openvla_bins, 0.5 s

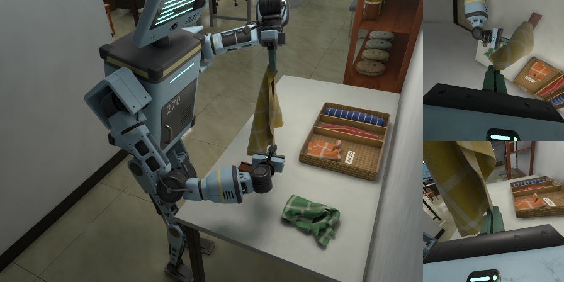R 240 29 1338, 34 -49 80, 94 14 -31, 2. L 209 -246 1172, 7 98 20, 37 -21 90, 2. Base. Camera 1825, -7 -80 -60

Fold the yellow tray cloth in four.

108 137 99 107 125 138 0 124 125 124 128 104 128 0 128 128 128
